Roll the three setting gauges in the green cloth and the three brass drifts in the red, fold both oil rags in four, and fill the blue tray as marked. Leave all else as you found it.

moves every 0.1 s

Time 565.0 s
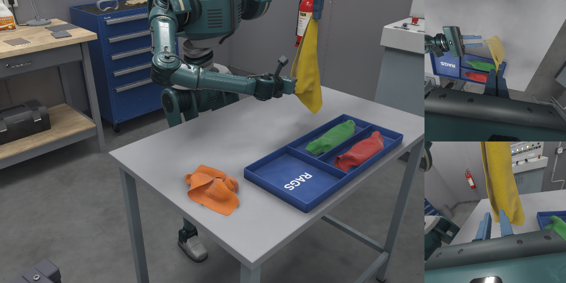C529 R563621574553520582584500446018e462594531 L582572582500600500574500568002e600531653

R508504512
R506503510
R505502508
R503501506
R501501504
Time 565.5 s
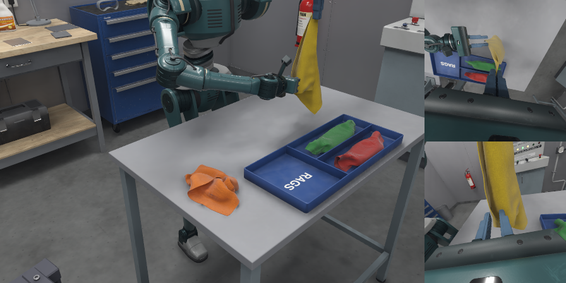C529 R567622579553520582584500446018e465596532 L582572582500600500574500568002e600531653

hold
hold
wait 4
R501500502500500500495
R501500503500500500492
R501500503501500501492
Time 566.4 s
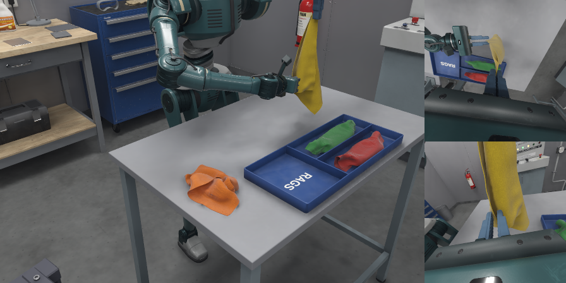C529 R567623580553520582584500446010e465596532 L582572582500600500574500568002e601531653

R500500501500500501496
R500500500500500500500
R500500500500500499497
hold
R500500500500500500500
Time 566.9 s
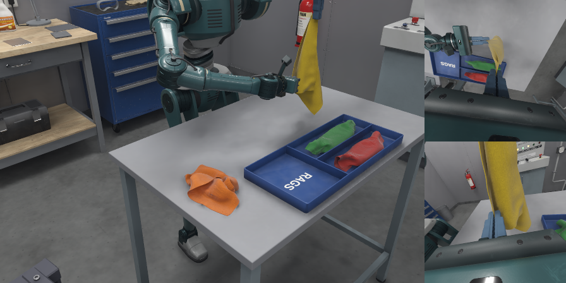C529 R567623581553520583584500446002e465596532 L582572582500600500574500568002e601531653

hold
hold
hold
hold
hold
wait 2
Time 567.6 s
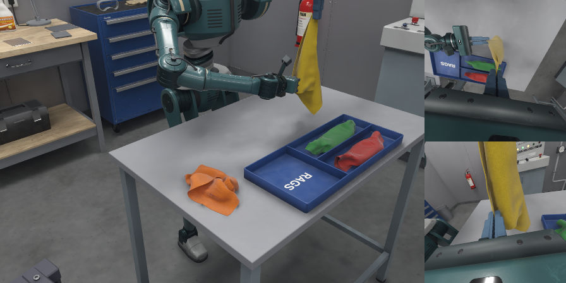C529 R567623581553520582584500446002e465596532 L582572582500600500574500568002e601531653

hold
hold
R499500499499500501500 L499500500500499500500
R497500496498501502500e497491496 L499500499500497500500
R493499492496501503500 L499500499500493500500
R489498488494502504500 L498500499500490500500
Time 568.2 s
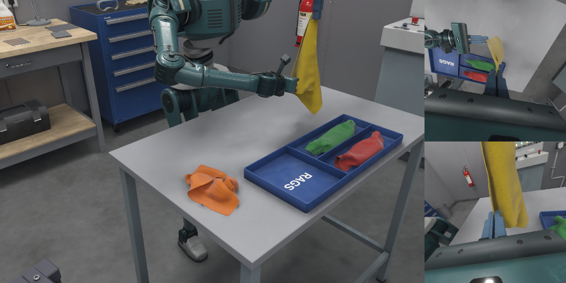C529 R565622578553525581583500445002e464593530 L582572581500600500569500573002e600531653

R487497485493502505500 L497501499500488500500
R486497483492502506500 L496501499500487500500
R485496483491502506500 L496501499500486500500
R485495483491502506500 L497501499500486500500
R485495483492503506500 L497502499500486500500e497495500
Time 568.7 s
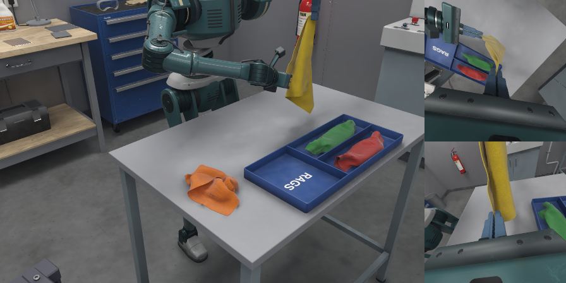C529 R558620570554542573581500441002e456583527 L580572581500600500549500587002e599530652

R485495483492503507500 L496502499500486500500
R484494482491502507500 L496502498500485500500
R484493482490502507500 L496502498500485501500
R484492482491503508500 L496503498500485501500
R484492482491503508500 L496504498500486500500
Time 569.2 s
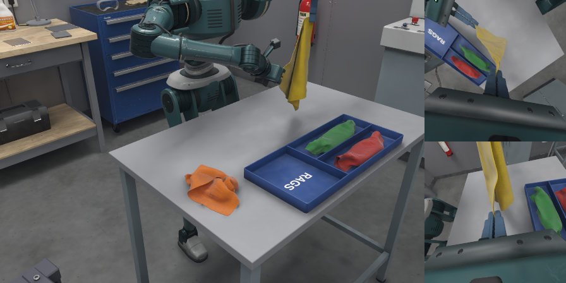C529 R549616560551559562577500437002e449572526 L578574580500600500525500597002e598528652

R484491482491502508500e491476501 L495504498500486500500
R484490482491502508500 L495504497500486500500
R484489483491503509500 L495504497500486500500
R484490484490503509500 L495505498500486500500
R486489484490503508500 L494505498500486500500
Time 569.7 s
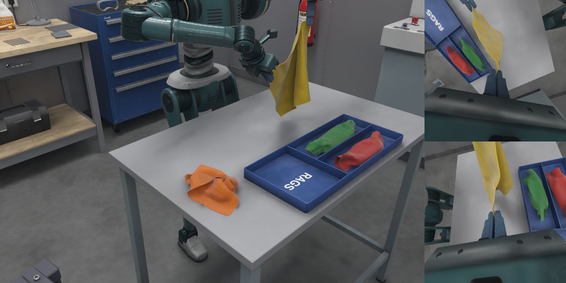C529 R541611551544576548574500433002e444561526 L575576578500600500500500600002e597527650

R486489484491502508500 L494506498500485500500
R487489485491502509500 L494506497500485500500
R487489486491503509500 L494506497499486501500
R488488487491503509500 L494506497499486501500e495496498
R488488487492503509500 L494507498500486500500
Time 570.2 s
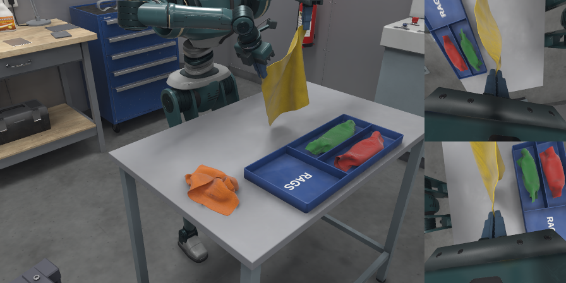C529 R535605543533588533571500429002e442553528 L572579577500600500474500597002e595526649

R489487487491503510500 L493507497500486500500
R489487488491502510500 L493508497500486500500
R489486489491502510500e505481504 L494508497500486500500
R489485489491502509500 L494509497500486500500
R490484489491501510500 L494509496500487501500
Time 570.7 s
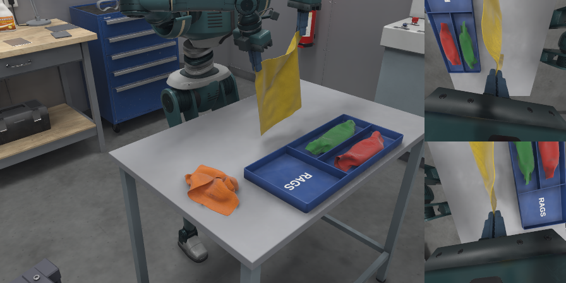C529 R529597537519597517567500426002e444545530 L569584575500600500450500587002e593525647

R490484489491500511500 L494510496500487501500
R491483490491500510500 L495509496500488500500
R492484492492500509500 L495509497500489500500
R493486494493500508500 L496507497500492500500
R495489495494500506500 L496506498500493500500
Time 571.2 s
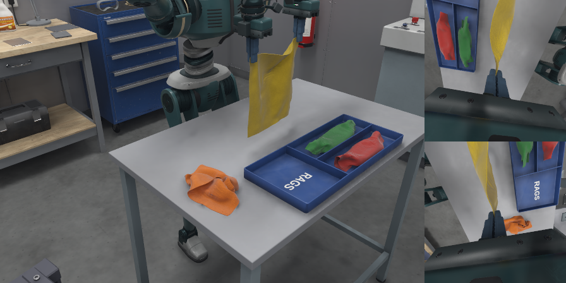C529 R525589533503600503567500426002e449537532 L566588574500600500435500576002e592526644

R497492497496500504500 L498504498500495500500
R498496498498500503500 L498503499
L499501500500499500500
L500501500
hold
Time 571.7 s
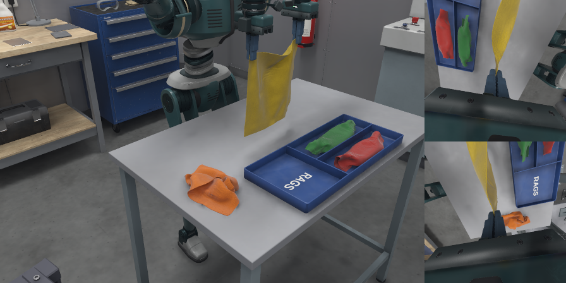C529 R524588532499600500567500426002e450535533 L566589573500600500432500574002e592526643

hold
hold
hold
hold
hold
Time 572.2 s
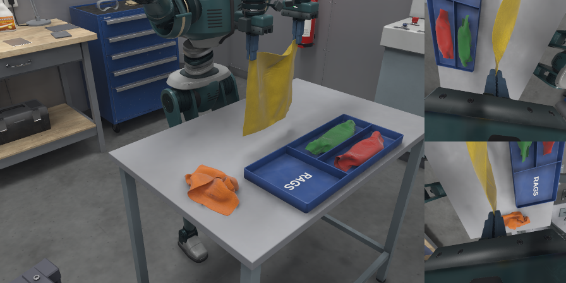C529 R524588532500600500567500426002e450535533 L566589573500600500432500574002e592526643

hold
hold
hold
hold
hold
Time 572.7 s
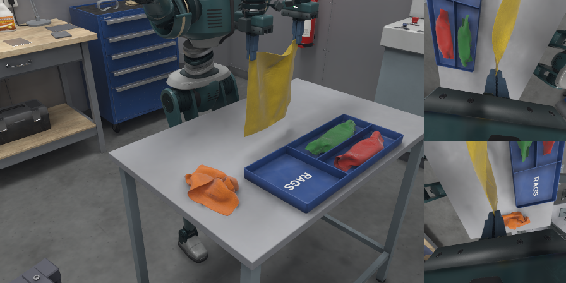C529 R524588532500600500567500426002e450536533 L566589573500600500432500574002e592526643

hold
hold
B500499500
B499496500
B498490500
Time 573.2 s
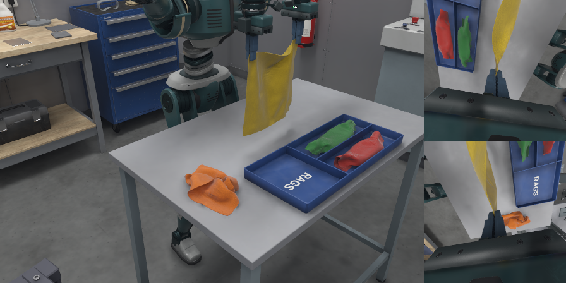C529 R523588532499600500567500426002e450536532 L565589573500600500432500574002e591526643

B496485500
B495480500
B494476500
B494471500
B493468499
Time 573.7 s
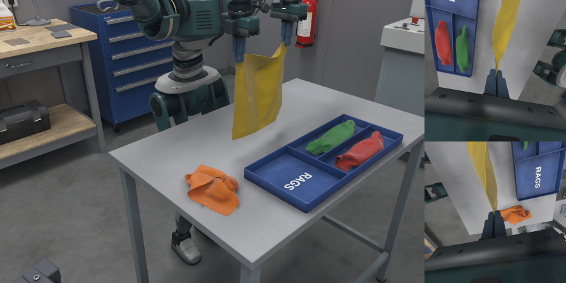C529 R513588526500600500567500426002e440535527 L554589567500600500432500574002e581526638

B492465499
B492464500
B492462500
B491462500
B491461499
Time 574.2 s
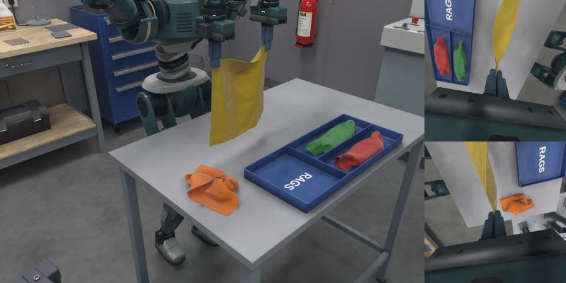C529 R495588515500600500567500426002e423536517 L537589557500600500433500574002e564526627

B491462500
B492464500
B492466500
B493469499
B494472500
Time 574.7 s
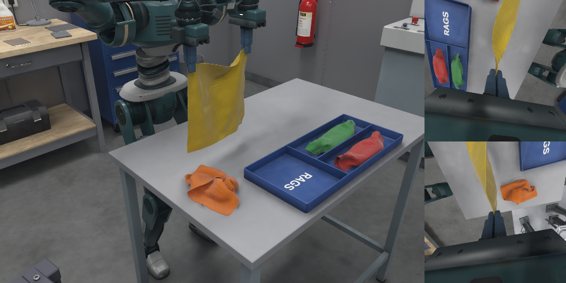C529 R479588506500600500567500426002e406536508 L521589547500600500433500574002e548526618

B495477500
B496481500
B497486499
B498490500
hold
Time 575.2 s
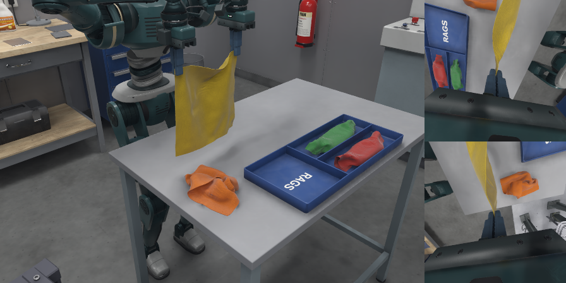C529 R471588502500600500567500426002e398536503 L513589543500600500433500574002e540526613

hold
B499499500
hold
B499497500
B499496500
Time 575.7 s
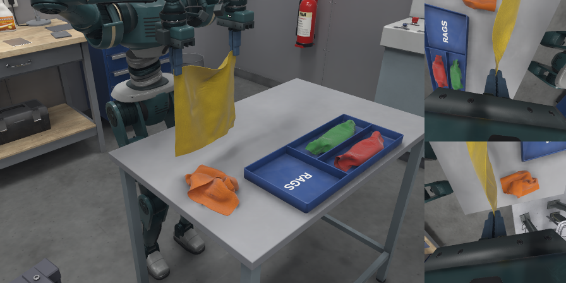C529 R471588502500600500567500426002e397535503 L513589543500600500433500574002e539526613

B499494500
B499494500
B499493500
B498492500
B498492500
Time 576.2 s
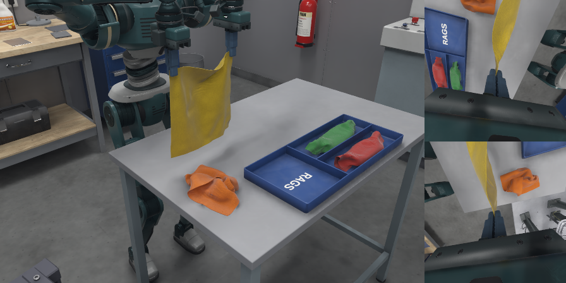C529 R468588500500600500567500426002e394536501 L510589541500600500433500574002e536526611

B498492499
B498491499
B498490500
B498490500
B498489500
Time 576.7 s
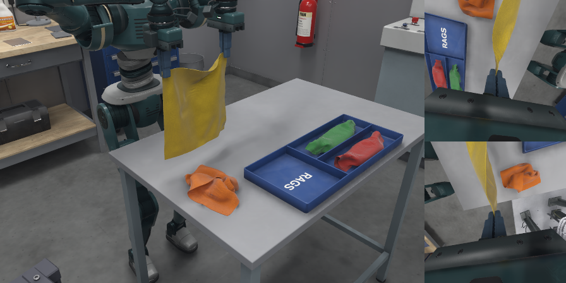C529 R463588497500600500567500426002e390536498 L505589538500600500433500574002e532526609

B497489500
B497489500
B497489500
B498489500
B498489500
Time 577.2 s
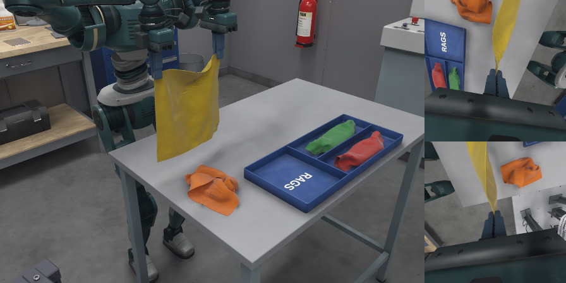C529 R458588494500600500567500426002e385536496 L500589535500600500433500574002e527526606

B498489500
B497490500
B497490500
B498490500
B498490500
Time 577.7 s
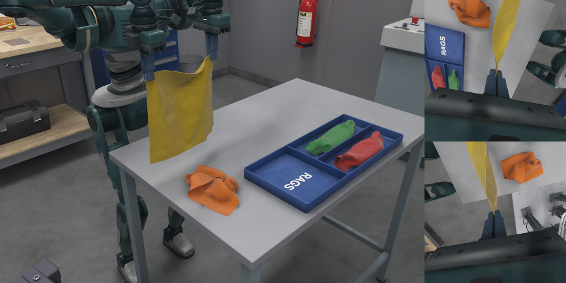C529 R453588492500600500567500426002e380536493 L495589533500600500433500574002e522526603

B498492500
B498492500
B499493500
B499493500
B499494500
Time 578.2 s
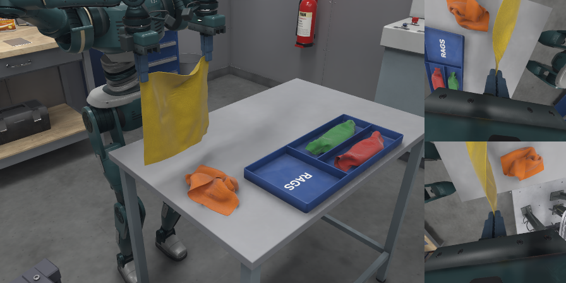C529 R450588490500600500567500426002e376536491 L492589531500600500433500574002e518526601

B498495500
B499496500
B499497500
B500498500
hold
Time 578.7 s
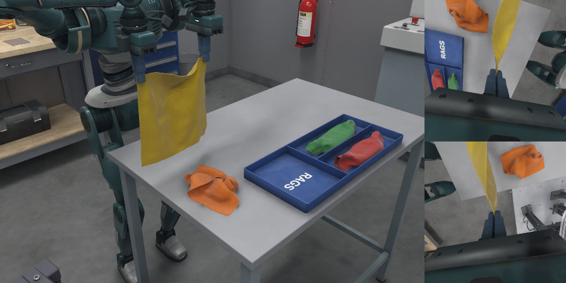C529 R448588489500600500567500426002e374536490 L490589530500600500433500574002e516526600

hold
hold
hold
hold
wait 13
R499502497 L499502498
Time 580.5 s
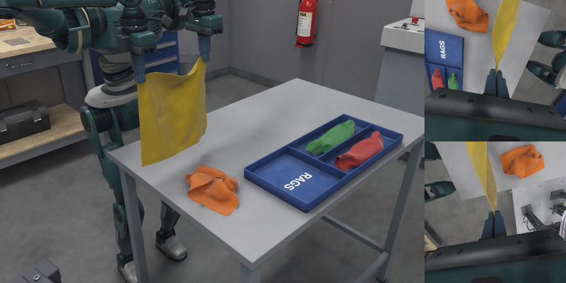C529 R448588489500600500567500426002e375536490 L490589530500600500433500574002e517526600

R498506494 L498506495
R496511489 L497511491
R494516485 L496515488
R492519484 L494519488
R491519486 L493520489
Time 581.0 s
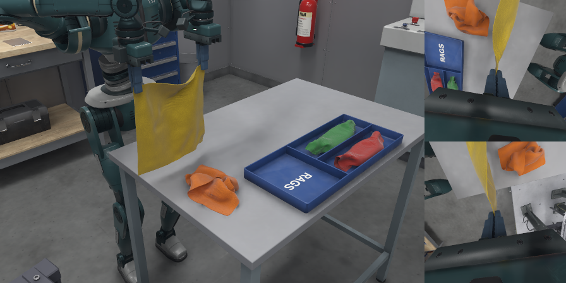C529 R446594483499600500567501426002e372539488 L489595525500600501433500574002e515529595

R492519489500499499500 L493519491499499500500
R493518493 L495518494
R494517499 L496517499
R495515504 L495515504
R493513508 L493513508
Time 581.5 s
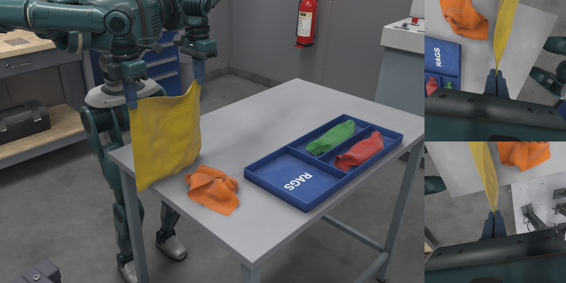C529 R443603481500600500568500426002e369544487 L486604523500600500432500574002e515533591

R490512511 L491512511
R489511512 L489512512
R489510513e490501502 L489511513
R489509513 L489509512
R488508513 L489508513e499496502
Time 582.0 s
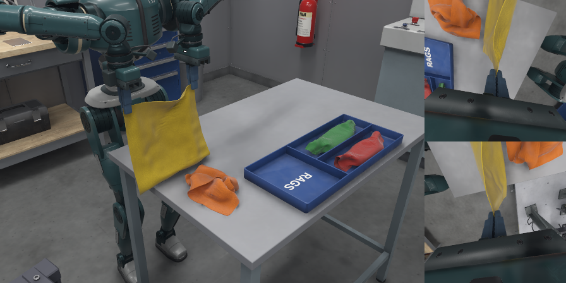C529 R437609487500600500568500426002e363546487 L480610530500600500432500574002e516533592

R488509512 L489508512e498495501
R489509512 L489510512
R490511512 L489512512
R490512512 L490513512
R489513512 L490513512
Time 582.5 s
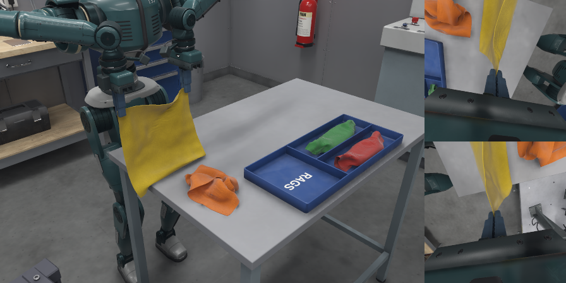C529 R432614493500600500568500426002e358548488 L475616536500600500432500574002e515532592

R489514511 L490514512
R490515511 L490516511
R490516511 L490516511
R490516511 L490516511
R490516511 L490516511
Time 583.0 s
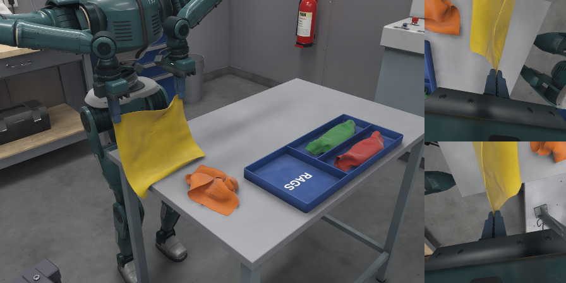C529 R426622498500600500568500426002e354552488 L469623542500600500432500574002e514533591

R490515512 L490516511
R490515511 L490515511
R490515511 L491515510
R490515511 L491515511
R490514511 L490515511
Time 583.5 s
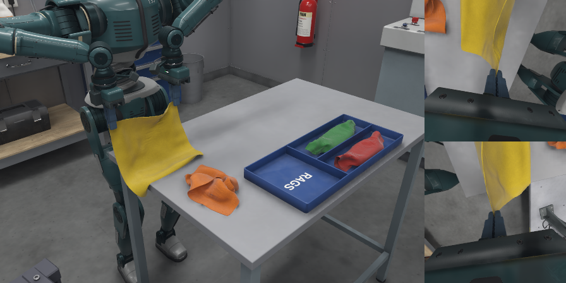C529 R421630504500600500568500427002e351556489 L464631547500600500432500574002e513535587

R490514511 L490515511
R491514511e494511501 L491514510e491501492
R492513510 L492513509
R493510508 L493510507
R495508506 L495508506
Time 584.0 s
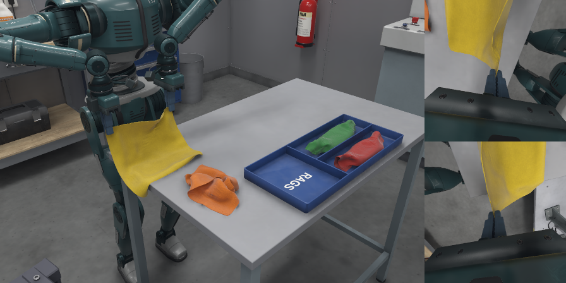C529 R416637509500600500568500426002e348560489 L459638552500600500432500574002e509536584

R496506504 L497506505
L498504503
R499501501
hold
hold
hold
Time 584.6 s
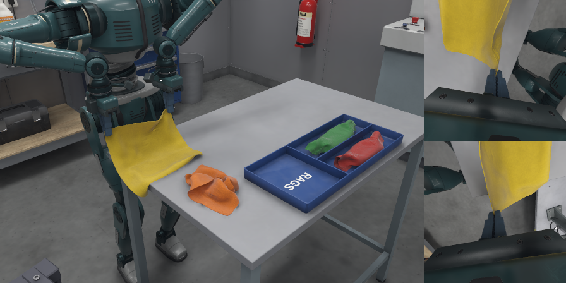C529 R415639510500600500568500426002e347561489 L458640553500600500432500574002e509537583

R501497498 L501497498
R503493496 L503493496
R507487493 L507486493
R510482490 L510481491
R513476487 L513476488
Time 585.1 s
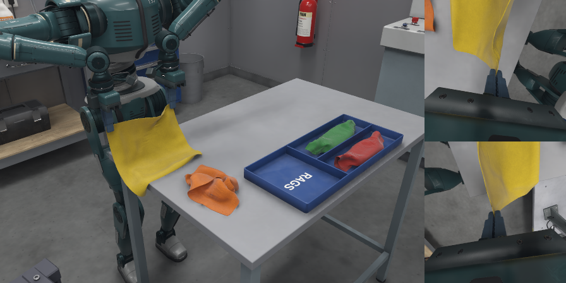C529 R418633507500600500568500426002e348559489 L462634550500600500432500574002e511535585

R515473486 L514473486501500500500
R516473486 L516472486
R517473485500500501500 L516472486
R518472485e514484497 L518471486
R518471485e515483498 L519471486
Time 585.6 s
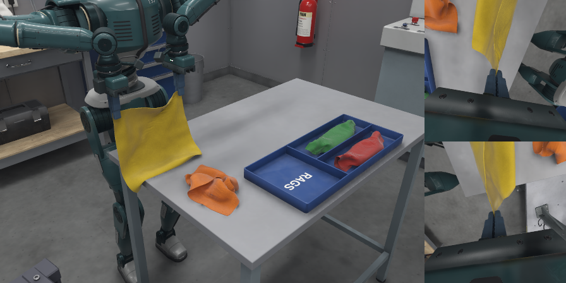C529 R427618500500600500568500426002e354553488 L470619543500600500432500574002e515531593

R519471486e515485498 L520470486
R520472487e517487498 L520471487
R521475487e518487498 L520474488
R521477487e518487499 L521477488
R520481488 L521481488
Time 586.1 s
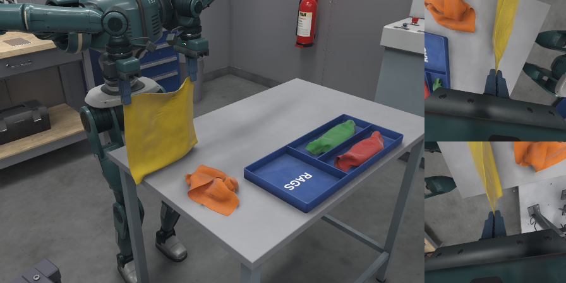C529 R438604493499600500568501426002e363546487 L481606537500600501432499574002e518529598

R520485488 L520484488
R519487488 L520487489
R519489488 L519489489
R518490489 L518490490
R516493491 L517492491
